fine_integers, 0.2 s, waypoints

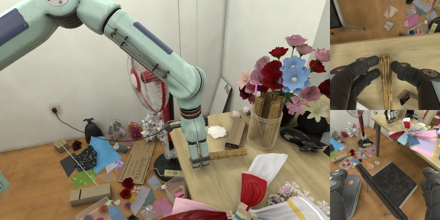R 528 -74 1031, 3 75 -66, 100 2 7, 152, tips 0 -92 177, 15 90 178, -15 90 178. L 549 659 806, 7 7 -100, -68 74 0, 21, tips 0 22 176, 15 -21 177, -15 -21 178. Camera 786 193 1346, -50 66 -56, 83 56 -8
52801,-7366,103071,-16850,-17798,-8358,15230,0,-9176,17672,1517,9013,17823,-1517,9013,17823,54867,65858,80563,-11093,28410,532,2062,0,2243,17589,1517,-2066,17750,-1517,-2073,17810

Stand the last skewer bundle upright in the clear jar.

52795,-7383,103075,-16849,-17798,-8361,15230,0,-9174,17672,1517,9011,17824,-1517,9011,17824,54929,65879,82372,-11019,28411,592,604,0,425,16858,1517,-621,17272,-1517,-579,17237
